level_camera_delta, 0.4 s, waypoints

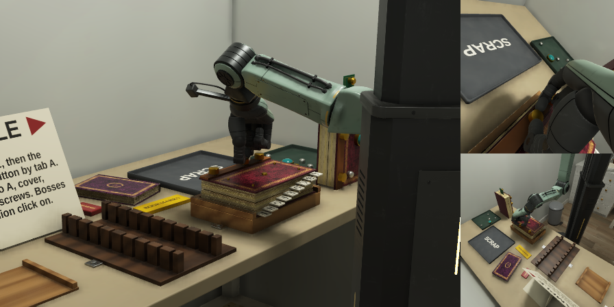R 39 444 1600, 1 100 0, 33 -1 94, 6, tips 22 38 128, 25 73 131, 8 54 76, -13 51 67. Base. Camera 535, 0 26 97, 100 -1 0

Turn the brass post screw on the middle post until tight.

R500500500500500500504t500496501i500504500m500500500r500499500 B500500500
